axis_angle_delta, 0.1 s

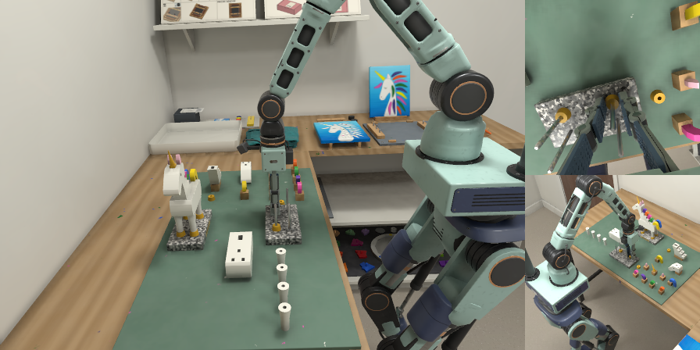R 456 -43 51, 0 0 -100, 1 -100 0, 24. Base. Camera 453 825 547, 3 -91 -42, -100 -2 -4

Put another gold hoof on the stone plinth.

position: 0.0 0.0 0.0; gripper: 3.8
